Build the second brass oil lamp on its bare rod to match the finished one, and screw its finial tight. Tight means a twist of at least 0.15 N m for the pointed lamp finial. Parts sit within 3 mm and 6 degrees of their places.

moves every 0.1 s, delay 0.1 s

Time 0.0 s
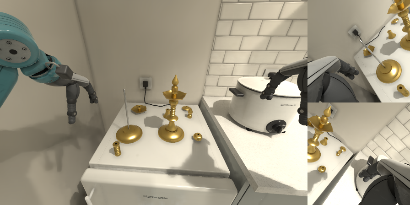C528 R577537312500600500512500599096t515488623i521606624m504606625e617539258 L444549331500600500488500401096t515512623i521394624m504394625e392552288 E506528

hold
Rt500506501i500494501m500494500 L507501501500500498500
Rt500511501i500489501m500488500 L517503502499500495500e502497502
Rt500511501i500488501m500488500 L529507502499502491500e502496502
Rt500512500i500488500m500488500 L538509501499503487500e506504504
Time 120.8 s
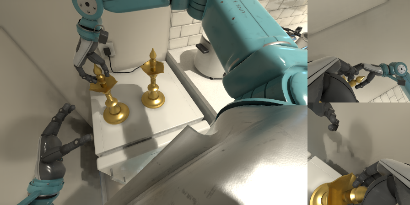C553 R449574335524597509409526468034t515522624i524571626m506571625e530516341 L449568285570465562567500425096t515512623i521394624m504394625e439606168 E457553

R501500498500444500500
R502501498500444499500e475509495
R502501499500444499500
R502500499500445500500
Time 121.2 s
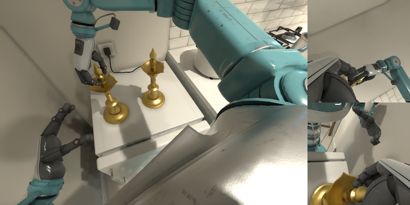C553 R449574335511597524460526412034t515522624i524571626m506571625e522522341 L449568285570465562567500425096t515512623i521394624m504394625e439606168 E457553

R502500500500445500500e476502491
R503500501501445500500
R502500501501445500500
R502500501501448500500
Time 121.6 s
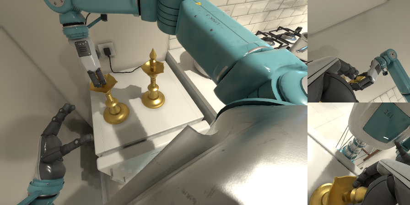C553 R450575335490597524536526410034t515522624i524571626m506571625e512524338 L449568285570465562567500425096t515512623i521394624m504394625e439606168 E457553

R501500501501467499500e492498495
R500500500500488499500
R500500500500498500500
hold
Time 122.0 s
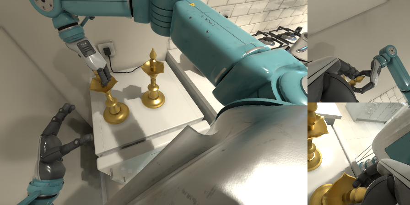C553 R450574335482597518568525432034t515522624i524571626m506571625e508524336 L449568285570465562567500425096t515512623i521394624m504394625e439606168 E457553

hold
Rt501503500i500496500m501497500
Rt501505500i500494500m501495500
Rt500505500i500493500
Rt500505500i500493500m500495500
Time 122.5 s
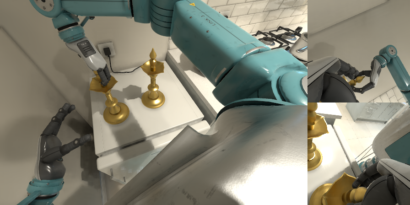C553 R450574334482597518568526432029t515525624i524568626m507568625e508524336 L449568285570465562567500425096t515512623i521394624m504394625e439606168 E457553

Rt500499500i500493500m500495500
Ri500498499m500495500
Rt500507498i499496498m500498499
Rt501515497i499494498m499497498
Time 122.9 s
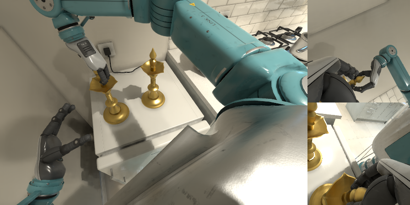C553 R450574334482597518568526432024t515524625i524563626m507564626e508523336 L449568285570465562567500425096t515512623i521394624m504394625e439606168 E457553

R499500501500502500500t501519495i499491497m499494496
R499500500500514500500m499493497
R499500499500528500500i498490497m500492497
R498500499501542500500e513497505
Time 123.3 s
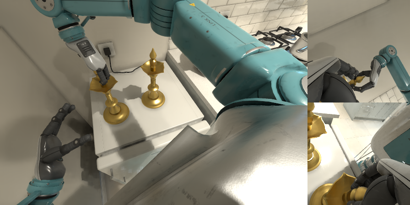C553 R450574335484597520563526426021t515528624i524562626m506565625e508524336 L449568285570465562567500425096t515512623i521394624m504394625e439606168 E457553

R497500499501552500500
R497500499500556501500
R497500500500557501500e526498510
R497500501500558501500
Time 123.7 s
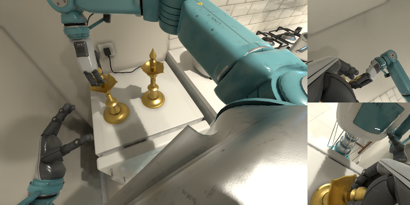C553 R449575335501597526500526403021t515528624i524562626m507565625e515524339 L449568285570465562567500425096t515512623i521394624m504394625e439606168 E457553

R497500502500558500500e527490506
R498500503500557500500
R498500503501557500500
R499500503501558500500e520483500
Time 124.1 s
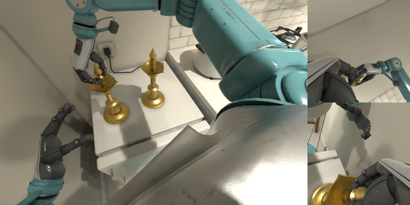C553 R449575335520597517428526436021t515528624i524562626m507565625e525520342 L449568285570465562566500425096t515512623i521394624m504394625e439606168 E457553

R500500503501558500500
R500500504500558500500e507478495
R501500504500558500500t503516496e500475492
R502500503501558500500
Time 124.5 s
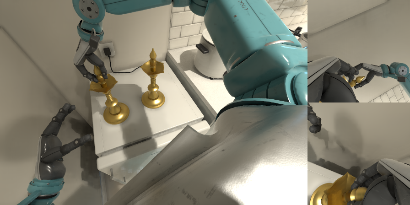C553 R449575335526597497404526512021t515528624i524562626m507565625e531513341 L449568285570465562566500425096t515512623i521394624m504394625e439606168 E457553

R502500503501558500500
R503500502500558500500
R503500502500556499500e478485488
R503500501500549499500
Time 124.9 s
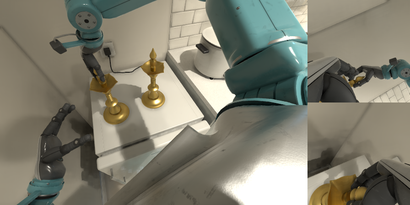C553 R449575335514597479445525580020t516528624i524563626m507565625e527505337 L449568285570465562566500425096t515512623i521394624m504394625e439606168 E457553

R503500500500542500500
R503500500500537500500
R502500500500536500500e483495491
R502500500499536499500
